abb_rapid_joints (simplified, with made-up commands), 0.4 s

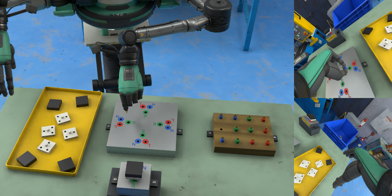R joints 98 69 -59 100 -103 88 -153, 539 -344 272, 0 0 -100, 100 0 0, 96, tips 15 -12 123, 21 106 124, 4 106 125, -13 107 122, -28 104 102. L joints 101 26 -90 105 57 -81 77, 521 -16 102, -1 1 -100, -100 8 1, 1, tips 15 -35 124, 16 -57 125, 7 -44 63, -10 -42 56, -22 -41 52. Torso joints 228. Base. Camera 1456 -86 997, -73 11 -68, 15 99 0
T_ROB_R: MoveAbsJ [97.7,68.7,-58.6,99.6,-103.3,88.1,-152.6], v10, fine, tool0;
T_ROB_R: g_MoveTo 96.0;
T_ROB_R: Set_thumb [15.0,-12.0,123.1];
T_ROB_R: Set_index [21.1,105.6,124.2];
T_ROB_R: Set_middle [4.0,106.3,125.3];
T_ROB_R: Set_ring [-12.5,106.7,121.6];
T_ROB_R: Set_little [-28.1,104.4,102.2];
T_ROB_L: MoveAbsJ [100.6,26.0,-90.4,104.8,56.6,-80.9,77.1], v10, fine, tool0;
T_ROB_L: g_MoveTo 0.8;
T_ROB_L: Set_thumb [15.1,-34.9,123.6];
T_ROB_L: Set_index [16.2,-57.0,125.3];
T_ROB_L: Set_middle [6.7,-44.5,62.6];
T_ROB_L: Set_ring [-9.9,-41.9,56.2];
T_ROB_L: Set_little [-21.8,-41.4,51.5];
Set_torso [228.0];
Set_base [0.0,0.0,0.0];

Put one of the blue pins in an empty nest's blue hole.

T_ROB_R: MoveAbsJ [97.6,68.8,-58.5,99.7,-103.3,88.1,-152.6], v10, fine, tool0;
T_ROB_L: MoveAbsJ [98.6,22.8,-91.3,103.7,54.0,-80.6,79.7], v80, fine, tool0;
T_ROB_L: g_MoveTo 0.0;
T_ROB_L: Set_thumb [16.1,-44.7,120.4];
T_ROB_L: Set_index [17.9,-45.8,121.2];
T_ROB_L: Set_middle [6.6,-44.4,62.4];
T_ROB_L: Set_ring [-10.0,-42.1,55.8];
T_ROB_L: Set_little [-21.4,-41.5,51.6];
